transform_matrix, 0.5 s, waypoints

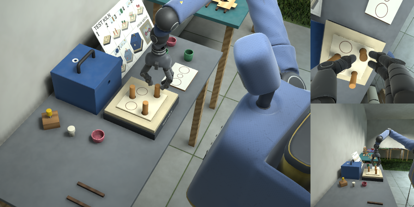R 580 -148 949, 0 -1 -100, -85 -52 1, 33, tips 0 -28 176, 15 27 178, -15 28 178. Base. Camera -203 842 2164, 42 -54 -73, -75 -66 5
matrix: 0.523 -0.852 -0.004 0.580 -0.852 -0.523 -0.009 -0.148 0.006 0.008 -1.000 0.949; gripper: 0.033; thumb: 0.000 -0.028 0.176; index: 0.015 0.027 0.178; middle: -0.015 0.028 0.178
base: 0.000 0.000 0.000

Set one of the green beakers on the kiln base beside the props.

matrix: 0.531 -0.847 -0.007 0.619 -0.847 -0.531 -0.007 -0.203 0.002 0.009 -1.000 0.954; gripper: 0.061; thumb: 0.000 -0.043 0.176; index: 0.015 0.042 0.178; middle: -0.015 0.042 0.178
